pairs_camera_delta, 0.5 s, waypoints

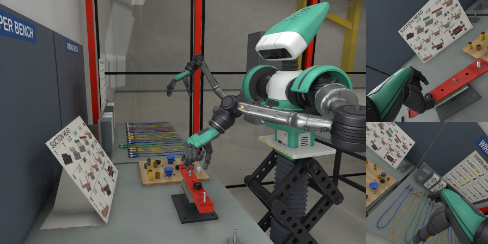R -18 -154 1518, -1 98 21, -98 3 -22, 96, tips 15 -12 123, 21 106 124, 4 106 125, -13 107 122, -28 104 102. L 44 142 883, -2 98 20, 98 -2 18, 24, tips 15 -19 124, 16 -74 125, 6 -43 74, -10 -41 67, -22 -39 60. Base. Camera 463, 1 -98 -20

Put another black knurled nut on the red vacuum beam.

R: position x=-1 y=+0 z=+0 thumb thumb_x=+0 thumb_y=+0 thumb_z=+0 | L: position x=-16 y=-41 z=+184 rotation rx=-0.1 ry=+15.6 rz=+2.7 thumb thumb_x=+0 thumb_y=+0 thumb_z=+0 index index_x=+0 index_y=+0 index_z=+0 middle middle_x=+0 middle_y=+0 middle_z=+0 ring ring_x=+0 ring_y=+0 ring_z=+0 little little_x=+0 little_y=+0 little_z=+0 | base forward=+0 left=+0 turn_left=+0.0
